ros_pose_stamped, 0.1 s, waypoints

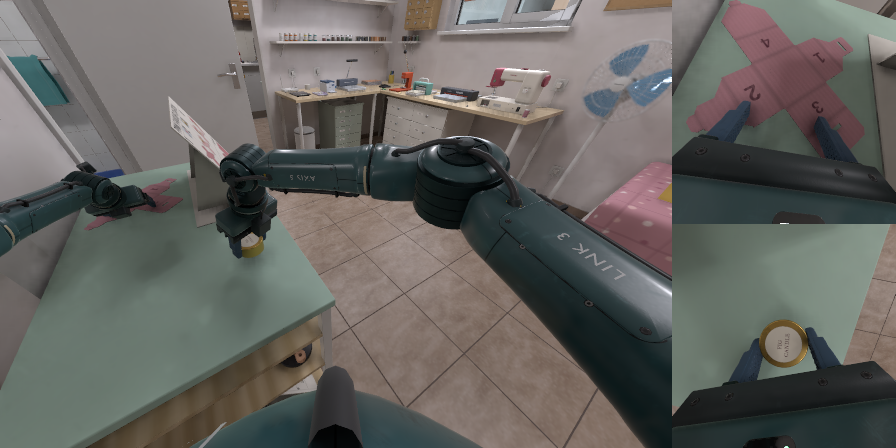R 484 195 50, 16 25 -95, 83 -55 -1, 58. L 672 614 17, 62 38 -69, 52 -85 0, 90. Base. Head 0 39. Camera 114 -1 405, 78 0 -63, 0 -100 0
right_pose: {position: {x: 0.4844, y: 0.1949, z: 0.0501}, orientation: {x: -0.871, y: -0.468, z: -0.133, w: 0.075}}
right_gripper: {position: 0.0585}
left_pose: {position: {x: 0.6717, y: 0.6138, z: 0.0168}, orientation: {x: -0.884, y: -0.251, z: -0.380, w: 0.106}}
left_gripper: {position: 0.0900}
base: {forward: 0.0000, left: 0.0000, turn_left: 0.000}
head: {pan: -0.002, tilt: 0.680}

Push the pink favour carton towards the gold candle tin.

right_pose: {position: {x: 0.4858, y: 0.1942, z: 0.0499}, orientation: {x: -0.871, y: -0.468, z: -0.132, w: 0.074}}
right_gripper: {position: 0.0506}
left_pose: {position: {x: 0.6710, y: 0.6136, z: 0.0121}, orientation: {x: -0.886, y: -0.249, z: -0.378, w: 0.102}}
left_gripper: {position: 0.0908}
base: {forward: -0.0003, left: 0.0000, turn_left: 0.000}
head: {pan: 0.015, tilt: 0.683}
